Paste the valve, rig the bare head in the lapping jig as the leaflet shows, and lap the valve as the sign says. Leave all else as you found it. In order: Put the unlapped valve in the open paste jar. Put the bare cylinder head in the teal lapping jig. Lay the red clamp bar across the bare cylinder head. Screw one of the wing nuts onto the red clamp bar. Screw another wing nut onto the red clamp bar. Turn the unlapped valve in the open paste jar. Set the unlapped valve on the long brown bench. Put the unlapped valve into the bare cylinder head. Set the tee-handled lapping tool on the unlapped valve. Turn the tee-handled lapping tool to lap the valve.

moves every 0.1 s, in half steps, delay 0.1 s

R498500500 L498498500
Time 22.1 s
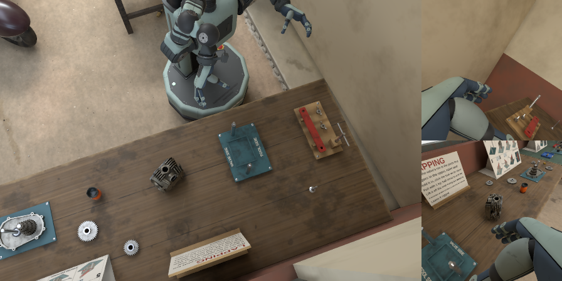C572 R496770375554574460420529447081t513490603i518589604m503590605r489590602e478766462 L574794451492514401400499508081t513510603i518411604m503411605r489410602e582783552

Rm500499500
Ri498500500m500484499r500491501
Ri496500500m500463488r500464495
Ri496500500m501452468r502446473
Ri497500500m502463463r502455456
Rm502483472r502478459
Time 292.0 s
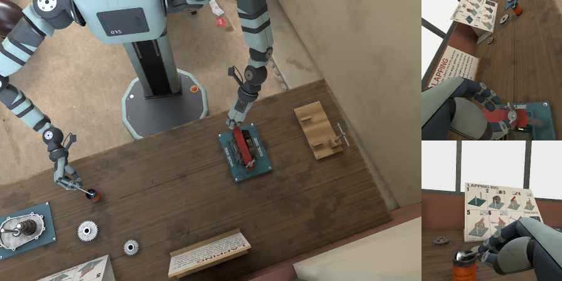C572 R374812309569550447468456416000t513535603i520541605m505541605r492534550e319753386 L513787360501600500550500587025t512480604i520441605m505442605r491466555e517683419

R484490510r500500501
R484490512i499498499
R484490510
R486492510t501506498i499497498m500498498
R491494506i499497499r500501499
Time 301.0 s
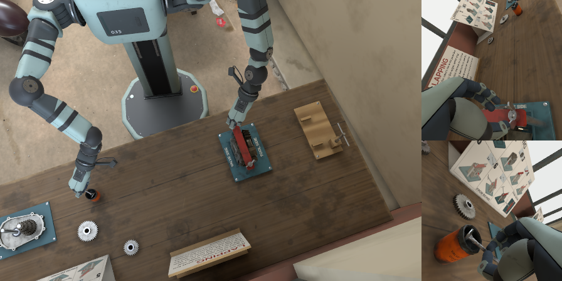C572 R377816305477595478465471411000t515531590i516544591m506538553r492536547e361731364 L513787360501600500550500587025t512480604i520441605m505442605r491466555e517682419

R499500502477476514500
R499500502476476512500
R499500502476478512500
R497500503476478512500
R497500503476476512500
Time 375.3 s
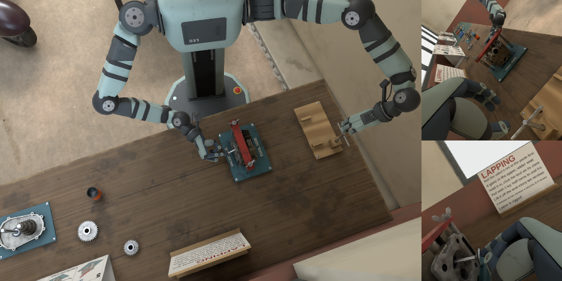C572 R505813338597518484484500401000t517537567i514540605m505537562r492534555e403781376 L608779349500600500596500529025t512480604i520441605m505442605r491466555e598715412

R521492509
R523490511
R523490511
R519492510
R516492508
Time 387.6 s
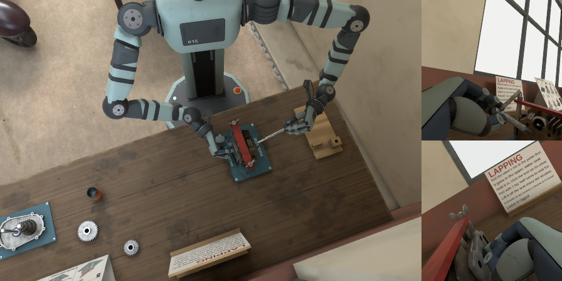C572 R513811339597518481481500402000t517537567i514540604m505537562r492534555e411784375 L560798355409528468485548587002t513470604i520455606m505456605r491464547e612750433

Ri505481490
L505498505
hold
hold
Ri505480489 L505498505
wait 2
L505498505497500505500
L505498505497502511500
L505498505494504516500
L503498503493506520500e488534470
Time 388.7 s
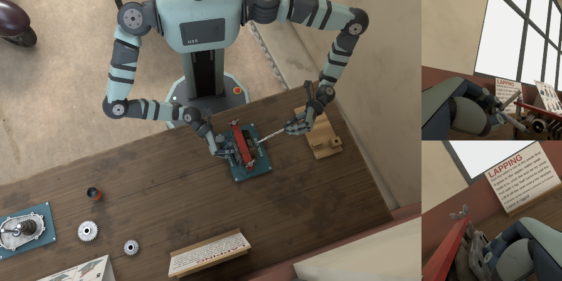C572 R513811339597518481480500402000t517537567i514541605m505537562r492534555e411784375 L560797355407522469483549586002t513470604i520455606m505456605r491464547e611753429

Ri505479488 L499500504496504516500
L495502503
Ri505479488 L497500505499500502500
Ri506478488 L501498506
hold
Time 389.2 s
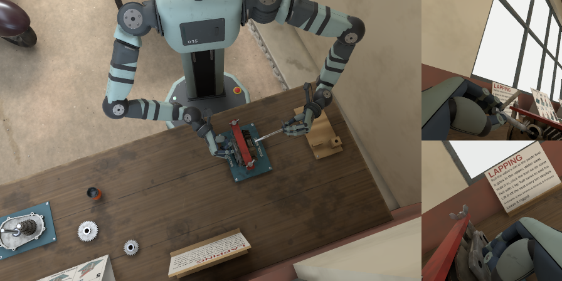C572 R513811339597518481480500402000t517537567i514541605m505537562r492534555e411784375 L558798354406515470481549585002t513470604i520455606m505456605r491464547e610756426

hold
hold
L501500504
L497502503499500502500
L492502502
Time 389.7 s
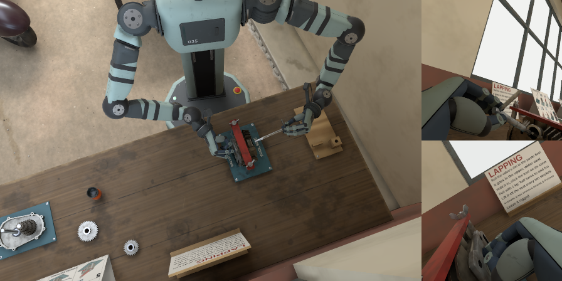C572 R513811339597518481481500402000t517537567i514541605m505537562r492534555e411784375 L557798354406515470481549585002t513470604i520455606m505456605r491464547e610757426

L494502501
L497500503
Li498507497
hold
hold
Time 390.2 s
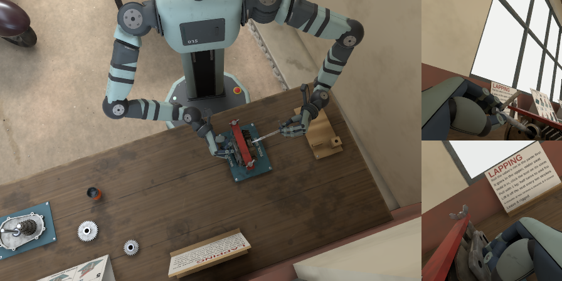C572 R513811339597518481481500402000t517537567i514541605m505537562r492534555e411784375 L556798354406514470481549585002t513470604i520455606m505456605r491464547e609757425

hold
L501500504
L499500502
Ri506477488 L499500502
L499500504
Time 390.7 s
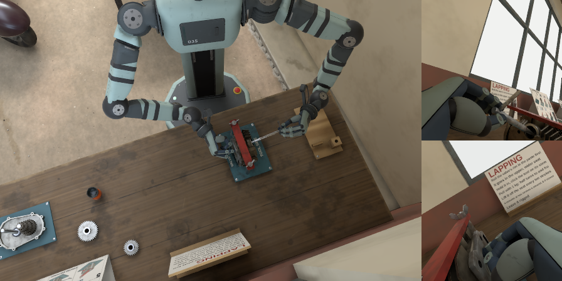C572 R513811339597518481481500402000t517537567i514541605m505537562r492534555e411784375 L555799353406514470481549585002t513470604i520455606m505456605r491464547e609758424

L499502504
Ri506478488 L499502502
Ri506478487 L499500502
L497500505
Ri505479489 L497500505
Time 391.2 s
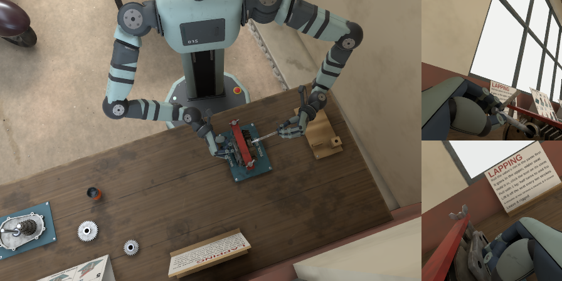C572 R513811339597518481480500402000t517537567i515539604m505537562r492534555e411784375 L554799353406514470481549585001t513470604i520455606m505456605r491464547e609758423

Ri505479488 L503498505
L505498505
hold
hold
hold
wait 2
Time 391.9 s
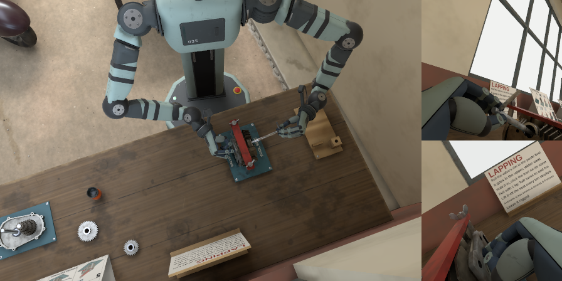C572 R513811339597518481480500402000t517537567i514540605m505537562r492534555e411784375 L554799353406514470481549585001t513470604i520455606m505456605r491464547e608758423

Lt502479491i497513494m500508496r500500501
Lt505466480i495520489m499515491
L501498506t507460473i493523487m499518488
L499500504i492523486m498518488
L497500503i492525486m498519488r500500499e498508499
L496500501i492525485m499517489e499510502
